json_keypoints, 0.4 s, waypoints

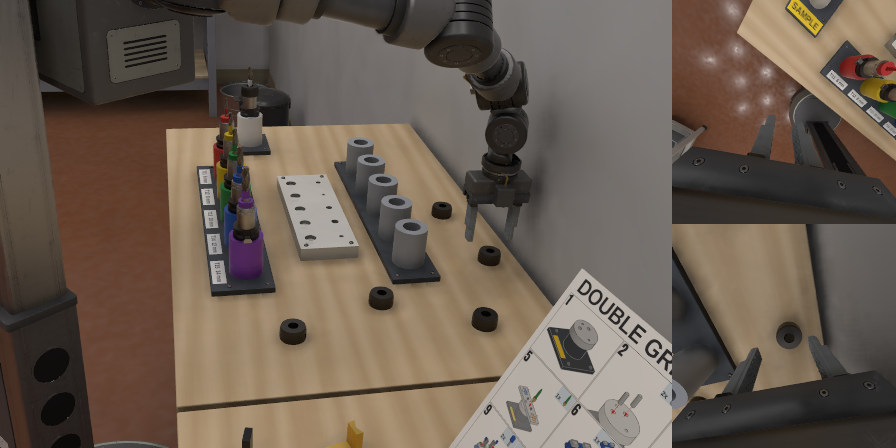R 590 -451 61, 0 0 -100, 79 -61 0, 66. L 380 335 262, 0 0 -100, -20 -98 0, 25. Base. Camera -553 -1063 738, 67 58 -47, 68 -73 6
{"right": {"points": [589.3, -451.3, 180.9, 555.6, -424.6, 60.9, 623.7, -477.2, 60.9]}, "left": {"points": [379.8, 334.8, 382.3, 375.4, 313.4, 262.2, 384.4, 357.3, 262.4]}, "base": [0.0, 0.0, 0.000]}

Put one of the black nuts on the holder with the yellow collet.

{"right": {"points": [596.2, -453.8, 176.5, 562.8, -427.5, 56.4, 630.8, -480.1, 56.7]}, "left": {"points": [380.2, 335.4, 382.0, 375.6, 314.0, 261.9, 384.7, 357.9, 262.1]}}
